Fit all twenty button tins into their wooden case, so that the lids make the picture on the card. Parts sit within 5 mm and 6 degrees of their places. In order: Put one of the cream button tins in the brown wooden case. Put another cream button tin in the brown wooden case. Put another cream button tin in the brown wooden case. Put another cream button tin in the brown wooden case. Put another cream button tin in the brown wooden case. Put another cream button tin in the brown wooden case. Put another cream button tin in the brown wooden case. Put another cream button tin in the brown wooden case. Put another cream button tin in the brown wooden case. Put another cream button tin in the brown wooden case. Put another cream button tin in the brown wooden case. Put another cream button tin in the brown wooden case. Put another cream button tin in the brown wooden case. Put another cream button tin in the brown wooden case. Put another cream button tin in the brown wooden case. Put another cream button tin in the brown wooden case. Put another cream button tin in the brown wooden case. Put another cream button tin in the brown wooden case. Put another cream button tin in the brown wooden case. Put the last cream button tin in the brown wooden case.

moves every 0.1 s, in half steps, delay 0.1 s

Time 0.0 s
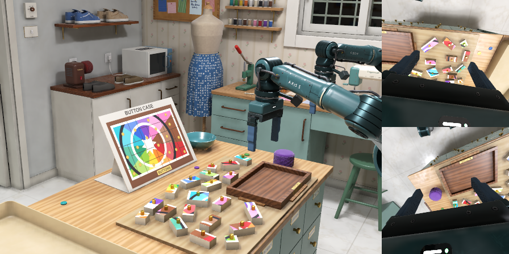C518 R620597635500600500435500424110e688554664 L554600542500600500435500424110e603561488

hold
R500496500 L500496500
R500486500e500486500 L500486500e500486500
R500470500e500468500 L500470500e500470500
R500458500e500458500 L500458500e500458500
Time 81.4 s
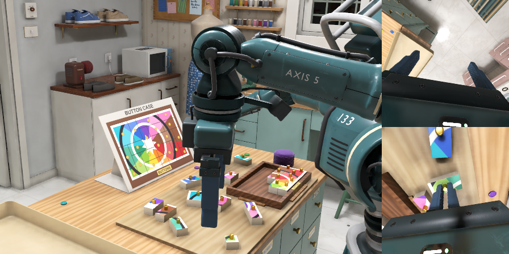C518 R522663640501600501424500565010e586576620 L511569390500600500487500401110e582531371

R512436492
R527428481
R553442464
R580464447498498498500
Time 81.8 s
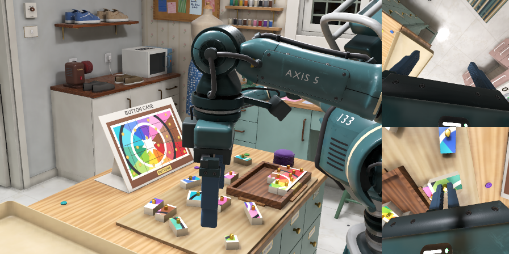C518 R526650637500600502424499565010e594571623 L511569390500600500487500401110e582531371

R596484438498496498500
R603496432498496500500
R603502430498496500500
R603504430e605528486
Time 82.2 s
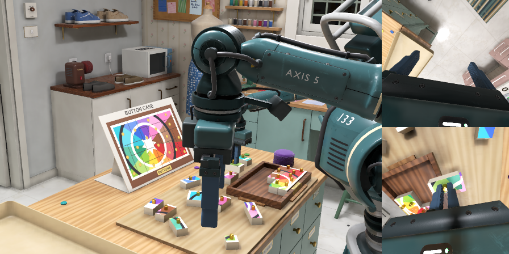C518 R546646624500600502422499563010e616573626 L511569390500600500487500401110e582531371

R605504430500496498500e601532480
R603504432500496500500e603536470
R596512438
R582520445498498498500
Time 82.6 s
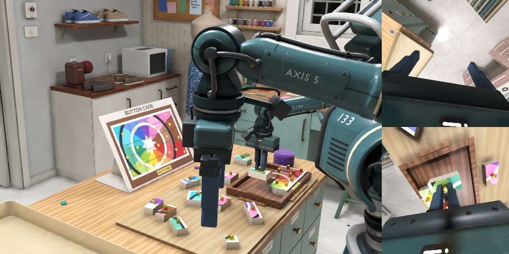C518 R568647610499600502421497561010e639579621 L511569390500600500486500401110e582530371

R557528462
R531530479
R514520491
hold
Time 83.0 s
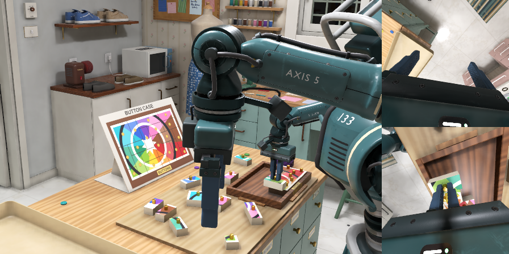C518 R578652603500600502421499561010e650581617 L511569390500600500487500401110e582530371

hold
hold
R500516502
R502532504500498500500
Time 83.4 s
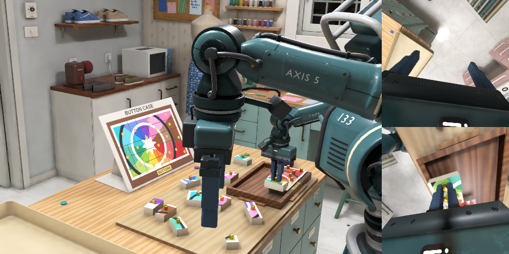C518 R579653603500600502421499561010e651581616 L511569390500600500487500401110e582530371

R504536504
R504532500
R504522500e486484507
R502514500500500500511
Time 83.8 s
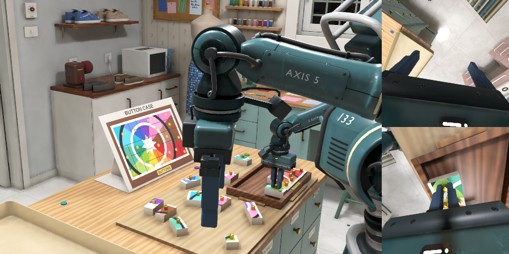C518 R579660604500600502420499560010e649580618 L511569390500600500487500401110e582530371

hold
hold
hold
R498498498500500500509
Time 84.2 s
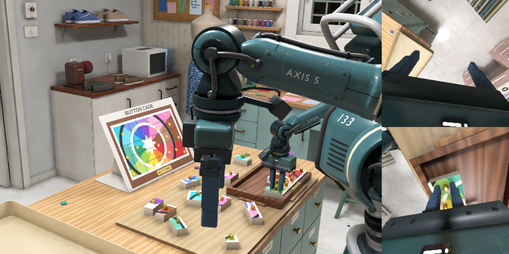C518 R579661603500600502420499560021e647578618 L511569390500600500487500401110e582531372

R498482498
R496466494
R483464469
R466470441500502500500
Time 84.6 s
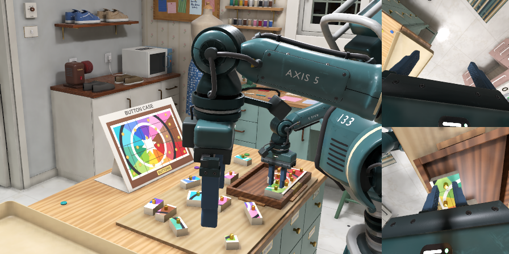C518 R579656602500600502420499560030e648578618 L511569390500600500486500401110e582531372

R451482416
R442494402500502498500
R438500394500502498500
R438500392500504500500e327480511
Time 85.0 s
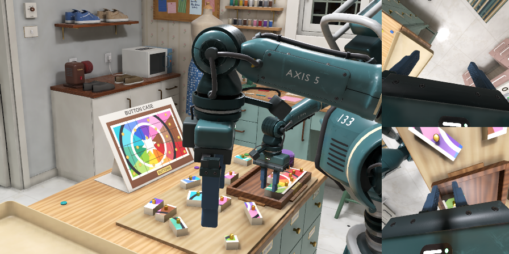C518 R568653583500600502421499561030e630576624 L511569390500600499487499401110e582531371

R438498394500504500500e326478487
R436498394500504500500e329484468
R436500394500504500500e340490450
R436500392e354496434
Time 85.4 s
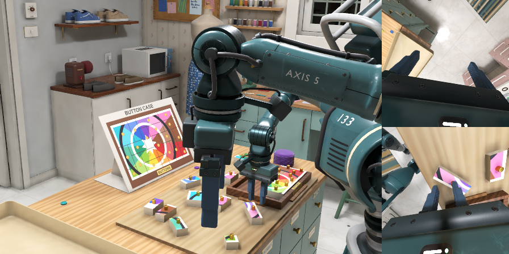C518 R556654562500600501422499563030e592572622 L511569390500600499487499401110e582531371

R436500392498502502500e371498423
R438500394498504502500
R440502398
R447508410
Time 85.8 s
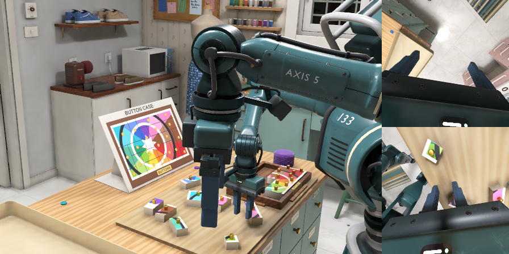C518 R541654536500600500424500565030e563572606 L511569390500600499487499401110e582530371

R462516437
R475520463500500502500
R489514484
hold
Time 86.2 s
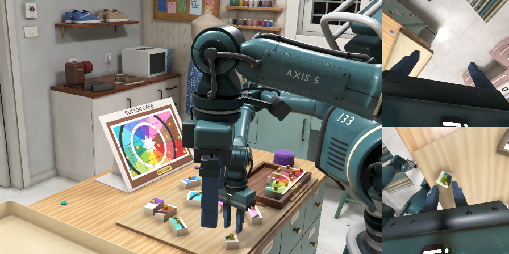C518 R534657523500600500424500565030e551575592 L511569390500600499487499401110e582530371

hold
R500500502
R500502502
R500514502
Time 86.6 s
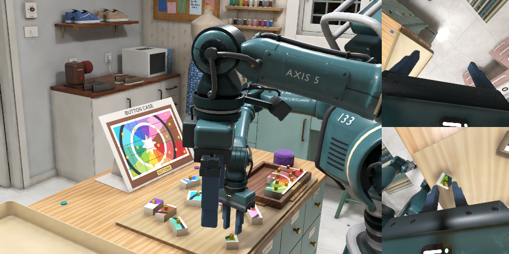C518 R534657523499600500424500565030e551576592 L511569390500600500487500401110e582530371

R500526502
R500530500
R498526500500500500470
R500516500
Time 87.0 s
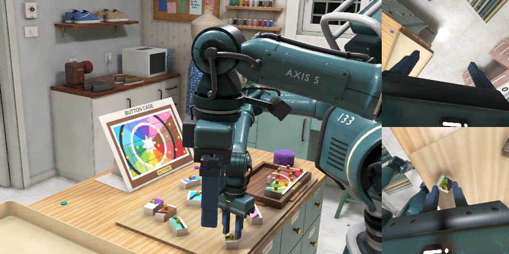C518 R534662523500600500424500565030e551578591 L511569390500600500487500401110e582530371

hold
hold
hold
hold
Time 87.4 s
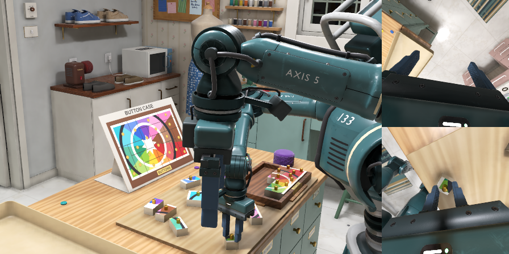C518 R534664523500600500424500565029e551580591 L511569390500600500487500401110e582530371

hold
hold
hold
hold
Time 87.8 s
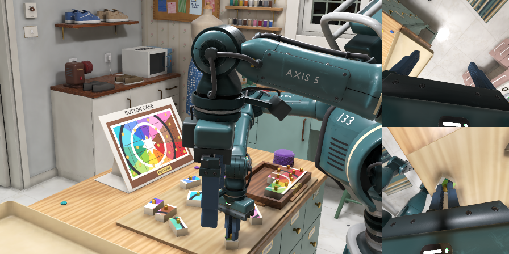C518 R534664523500600500424500565010e551579591 L511569390500600500487500401110e582530371

R500496500
R500478500
R500458502
R504438512500502500500e511460520
R511428530500504500500e527450535
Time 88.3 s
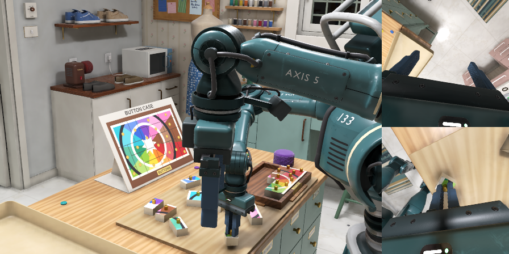C518 R534659523499600500424500565010e551577592 L511569390500600500487500401110e582530371

R524442563500512500500
R534466593500520500500
R544486608500526498500
R552496612500530498500
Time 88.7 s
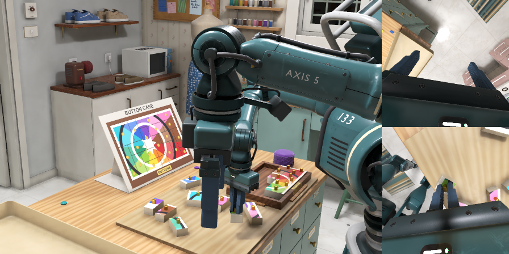C518 R537648533499600500428499570010e562569605 L511569390500600500487500401110e582530371

R558500610500534500500
R562500606502536500500
R566502603502536498500
R570502599502534500500
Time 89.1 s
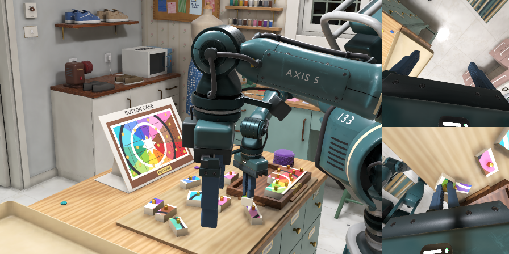C518 R550646560499600500450499586010e590571621 L511569390500600500487500401110e582530371

R576502595500532500500
R581502591500530500500e668524492
R577510583500526498500e657526478
R569520571500518498500e627520469
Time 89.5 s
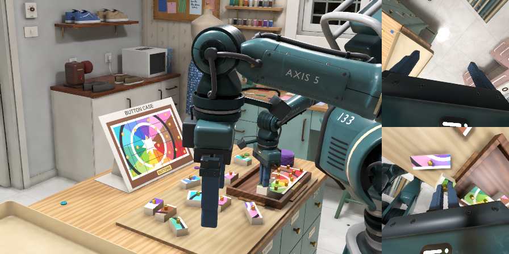C518 R566647582499600501472499596010e625575625 L511569390500600500487500401110e582531371

R548526548502510500500e579510473
R527528527502504500500e539504485
R510518510
R502508504
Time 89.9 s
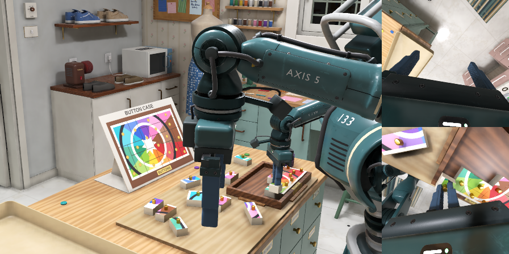C518 R577652593499600502481498598010e645578620 L511569390500600500487500401110e582531371

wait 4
R500500498
hold
hold
hold
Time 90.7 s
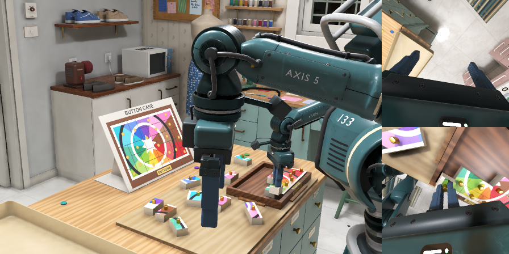C518 R577653593499600502481498598010e645578620 L511569390500600500487500401110e582531372

R500514500
R502528500
R504534500
R504532500
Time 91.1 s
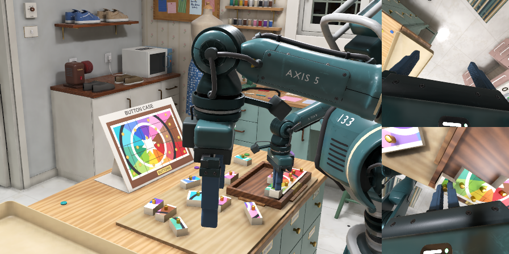C518 R578657593500600502480498598010e643577620 L511569390500600500487500401110e582531372

R502524498
R500514500500500500510e486490505
R500506500
hold
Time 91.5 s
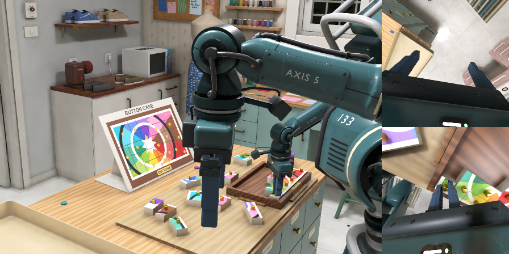C518 R578661593500600502480498598017e641576621 L511569390500600500486500401110e582531371

hold
R500496500500500500510
R498482500
R490466498
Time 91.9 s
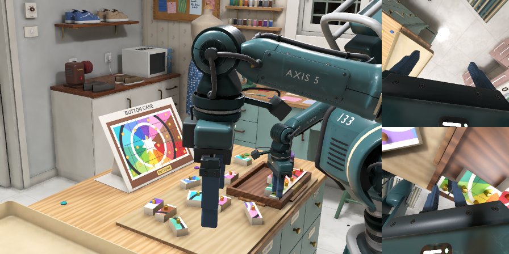C518 R578660593500600502480498598030e640575621 L511569390500600500487500401110e582531371

R460468488
R427476479
R397488472
R381496465500502498500
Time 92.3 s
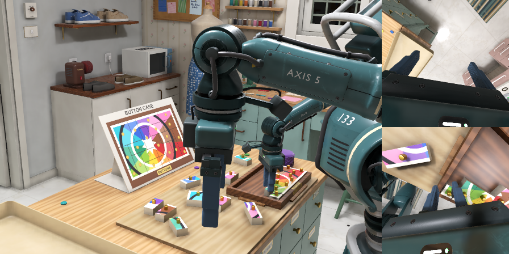C518 R567654590500600501481499598030e632575624 L511569390500600500487499401110e582531371

R375498463
R375498463500502500500e354488486
R373498463500502502500e365486471
R373498463
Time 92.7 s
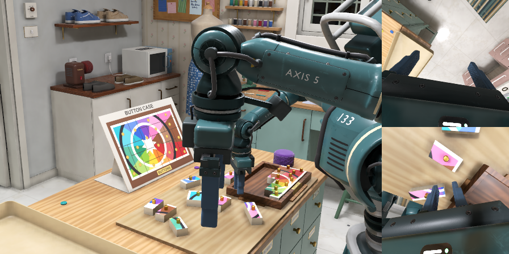C518 R540654581501600501482499598030e600573624 L511569390500600499487499401110e582530371

R373498463
R373498465500502502500
R373498465
R373500463
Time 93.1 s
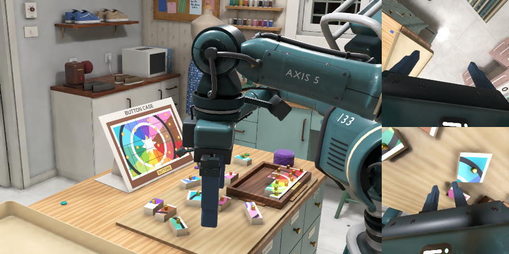C518 R513654573500600501483499599030e574573614 L511569390500600499487499401110e582531371

R379502465e415510423
R391506470500500502500e427514421
R421514479e448518436
R454522488
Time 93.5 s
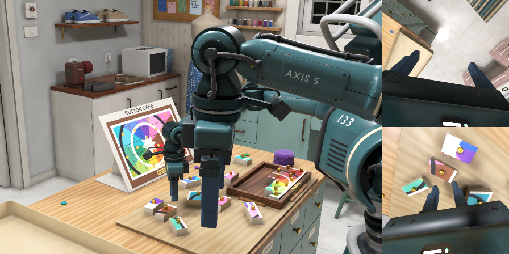C518 R489655565501600500484500599030e555575597 L511569390500600500487500401110e582531372

R480516497
R494506502
hold
hold
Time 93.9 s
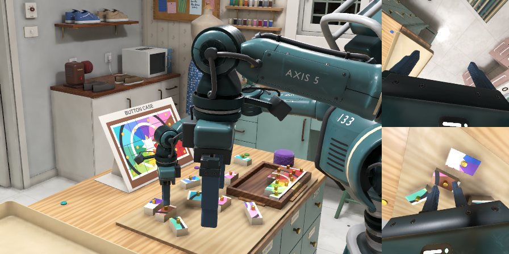C518 R485658564500600500484500599030e551578591 L511569390500600500487500401110e582531371

hold
hold
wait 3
R502514500
R502526500
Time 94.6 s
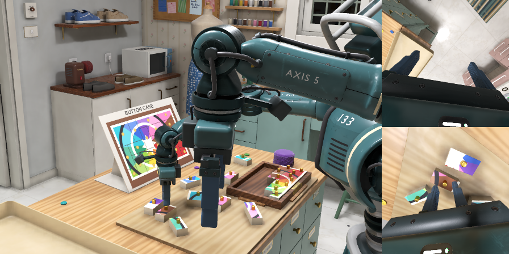C518 R485658564500600500484500599030e551578591 L511569390500600500487500401110e582531371

R500530500
R500524500500500502469
R500514500
hold
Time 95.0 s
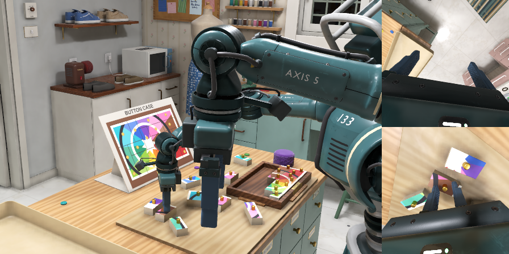C518 R485664564499600500484500599024e551581590 L511569390500600500487500401110e582531371

R500500500
hold
hold
R500496500
R500476500
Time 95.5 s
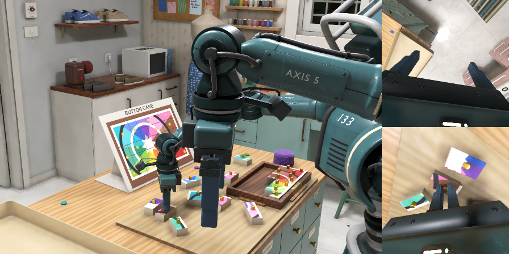C518 R485664564499600500484500599010e551581590 L511569390500600500487500401110e582531371

R502452502
R516430513
R535422529500500498500
R562442554
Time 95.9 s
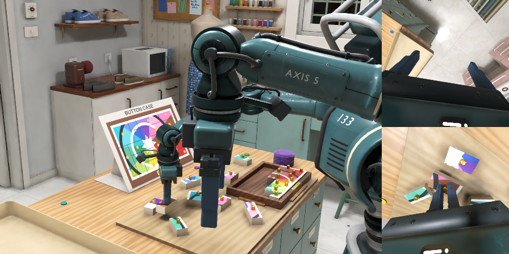C518 R485657565499600500484500599010e553576594 L511569390500600500487500401110e582531371

R585470575
R599490588500502498500
R603500590
R603504590
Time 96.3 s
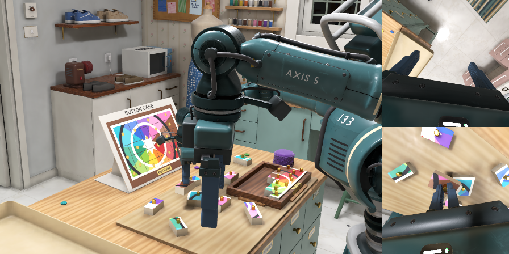C518 R502646580499600501484499599010e569571610 L511569390500600500486500401110e582531371

R601502590
R601502588498502498500
R601502588
R601502590
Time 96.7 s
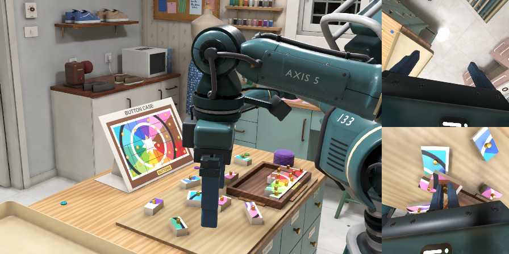C518 R521646597499600501484499599010e593571622 L511569390500600500487500401110e582531371

R601502590
R601502588
R599502588
R597502588
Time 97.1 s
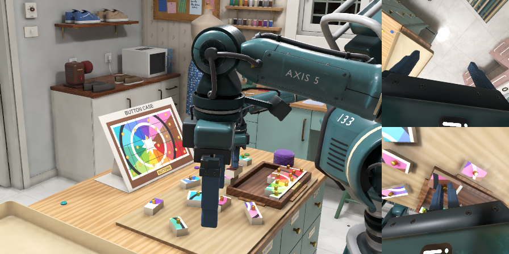C518 R543647617500600501485499599010e619574626 L511569390500600500487500401110e582531371

R599502590502502500500e591516479
R599500590e583520477
R597502588e569516477
R593510584e557506478
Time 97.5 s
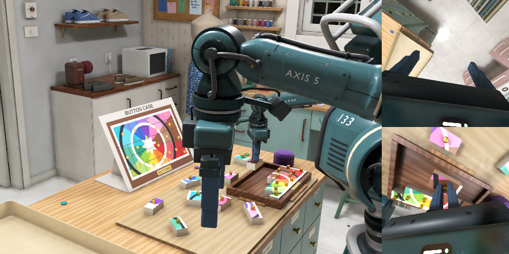C518 R567647639500600501486499599010e639577622 L511569390500600500487500401110e582531371

R583518575e539506483
R560526554e522508489
R533528531
R514520513
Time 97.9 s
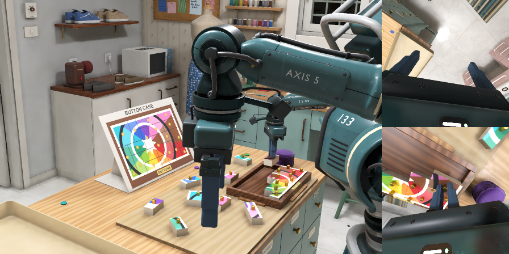C518 R584650655501600501486499599010e648579618 L511569390500600500486500401110e582531371

hold
hold
hold
hold
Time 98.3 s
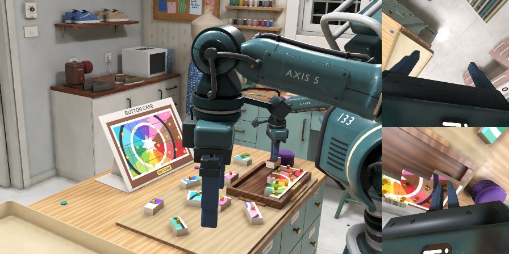C518 R586652656501600502486498599010e648579618 L511569390500600500487500401110e582531371

hold
R498500498
hold
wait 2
R500514500500502502500
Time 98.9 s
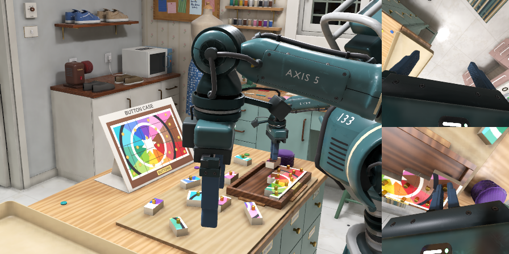C518 R586652656501600502486498599010e648579618 L511569390500600500487500401110e582530371

R500528502
R504534502
R506532500
R506524500
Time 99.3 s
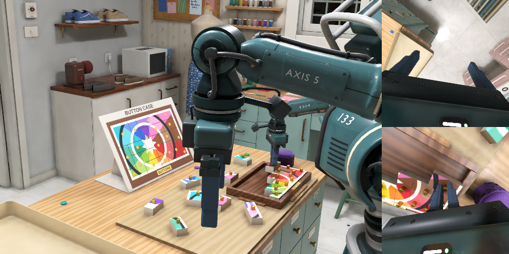C518 R586658656500600501487499599010e647578618 L511569390500600500487500401110e582530371

R502514500500500500511
hold
hold
hold
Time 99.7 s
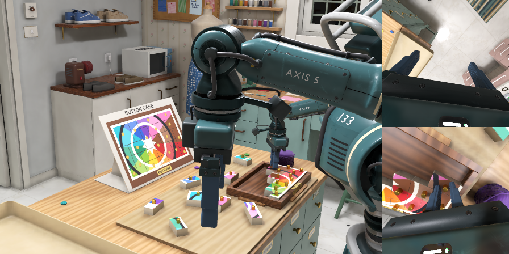C518 R587661656500600501487499599020e646578619 L511569390500600500487500401110e582530371

R500498500500500500509
R500484500
R494468498
R472466487
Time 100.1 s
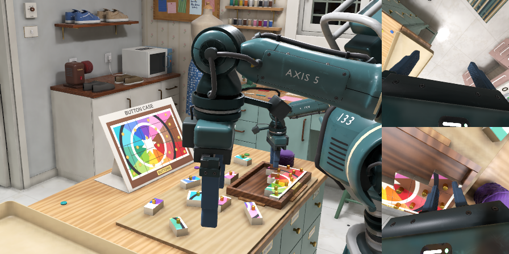C518 R587659656500600501487499599030e647578619 L511569390500600500487500401110e582530371

R445472478500498500500e471500513
R413484467e445498522
R395494460500498500500e423492527
R388498458500498498500
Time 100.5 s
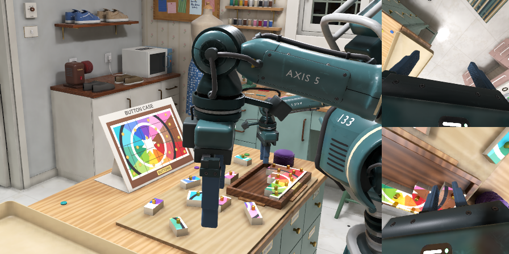C518 R573654651500600502486498599030e641578621 L511569390500600500487500401110e582531371

R388498458500498498500
R396502458
R409508465500498500500
R435514476
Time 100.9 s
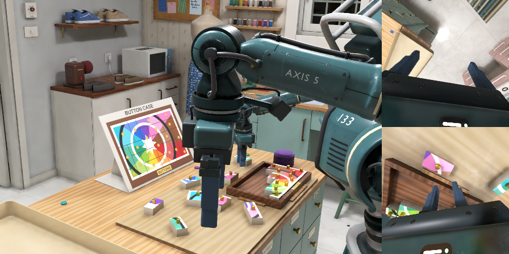C518 R549654641501600501484499599030e621574625 L511569390500600500487499401110e582531371

R463520485
R484514493
hold
hold
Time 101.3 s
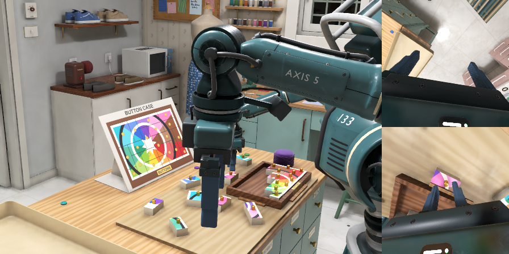C518 R542658638501600501484499599030e610574625 L511569390500600500486500401110e582531371

hold
hold
R500500502
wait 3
R500512502
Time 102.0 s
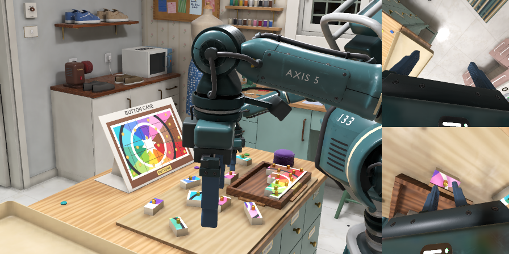C518 R542657638501600501484499599030e610574625 L511569390500600500487500401110e582531371

R500524504
R500528502
R500524500500500500470
R500514500
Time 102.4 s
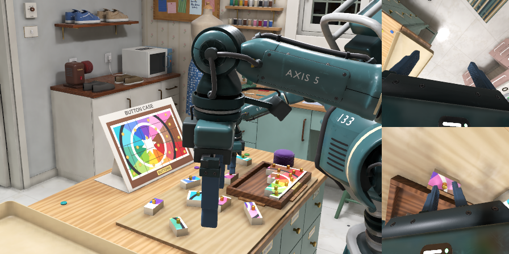C518 R542662639501600501484499599030e609574625 L511569390500600500487500401110e582531371

hold
hold
hold
R500500500
